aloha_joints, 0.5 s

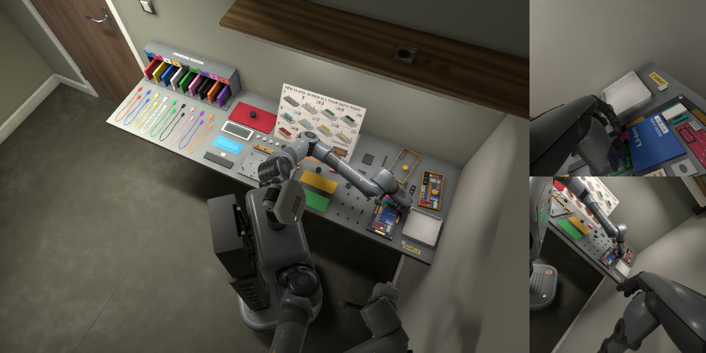R joints 95 142 -62 125 -44 91 144, 276 -317 1179, -4 -24 -97, 65 73 -21, 96, tips 17 -13 122, 29 106 123, 6 107 125, -18 107 121. L joints 39 49 -49 113 42 -64 35, 579 80 832, -1 -1 -100, -87 50 0, 1, tips 17 -32 108, 25 -56 109, 6 -45 65, -13 -42 58. Torso joints 579. Base. Camera 14 -427 2304, 2 48 -88, 98 -20 -8
[0.678, 0.850, -0.859, 1.977, 0.732, -1.120, 0.608, 0.01, 0.017, -0.032, 0.108, 0.025, -0.056, 0.109, 0.006, -0.045, 0.065, -0.013, -0.042, 0.058, 1.664, 2.472, -1.079, 2.178, -0.774, 1.592, 2.507, 1.00, 0.017, -0.013, 0.122, 0.029, 0.106, 0.123, 0.006, 0.107, 0.125, -0.018, 0.107, 0.121, 0.579, 0.000, 0.000, 0.000]

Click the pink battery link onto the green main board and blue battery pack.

[0.676, 0.848, -0.861, 1.973, 0.728, -1.118, 0.607, 0.00, 0.018, -0.037, 0.106, 0.025, -0.051, 0.107, 0.006, -0.045, 0.065, -0.013, -0.041, 0.059, 1.664, 2.471, -1.079, 2.178, -0.774, 1.592, 2.508, 1.00, 0.017, -0.013, 0.122, 0.029, 0.106, 0.124, 0.006, 0.107, 0.125, -0.018, 0.107, 0.121, 0.579, 0.000, 0.000, 0.000]
